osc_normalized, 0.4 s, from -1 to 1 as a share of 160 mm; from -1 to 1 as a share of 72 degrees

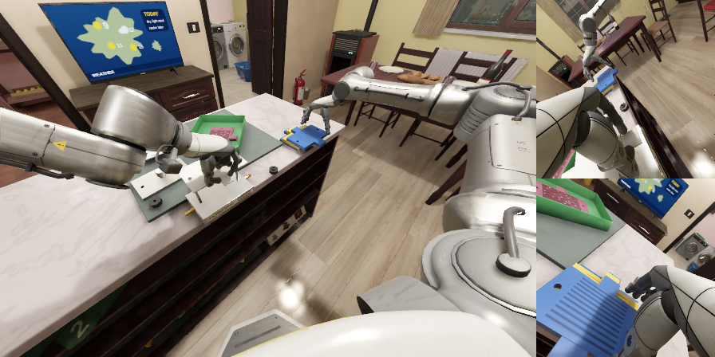R 730 -444 65, 1 1 -100, 91 41 1, 104, tips 8 -12 132, 25 114 134, 6 114 135, -11 115 130. L 475 -24 132, 4 -2 -100, -41 91 -4, 10, tips 17 -33 123, 18 -69 124, 7 -49 67, -11 -47 60. Base. Head -19 46. Camera 132 -28 465, 66 -22 -72, -32 -95 0

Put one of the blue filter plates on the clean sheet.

[-0.016, 0.011, -0.128, -0.006, 0.002, 0.000, -0.94, 0.005, 0.038, 0.006, -0.001, -0.040, 0.006, -0.005, -0.030, 0.001, 0.000, -0.031, 0.006, 0.011, -0.001, -0.081, -0.015, 0.033, 0.011, 1.00, -0.001, -0.010, -0.005, -0.002, 0.007, -0.003, 0.000, 0.000, 0.000, 0.000, 0.000, 0.000, 0.000, 0.000, 0.000, 0.000, 0.000]
